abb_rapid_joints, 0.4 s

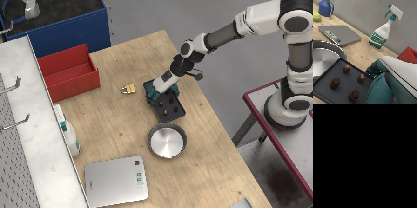R joints 31 15 -5 125 71 27 -95, 737 -308 75, 2 9 -100, 100 0 2, 96, tips 15 -11 123, 21 100 125, 4 100 126, -12 101 121. Camera 1106 343 1300, -23 -45 -86, -91 41 3
MoveAbsJ [30.6,14.9,-4.5,124.6,71.0,27.0,-95.1], vmax, fine, tool0;
g_MoveTo 96.0;
Set_thumb [15.0,-11.1,122.8];
Set_index [21.2,99.8,125.1];
Set_middle [4.0,100.0,125.7];
Set_ring [-12.2,100.6,121.5];

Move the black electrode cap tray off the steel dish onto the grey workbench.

MoveAbsJ [38.0,18.7,-8.7,119.6,67.1,35.2,-99.3], vmax, fine, tool0;
g_MoveTo 80.9;
Set_thumb [16.0,4.9,125.8];
Set_index [20.9,89.1,126.1];
Set_middle [3.9,94.4,125.2];
Set_ring [-13.2,98.6,121.5];
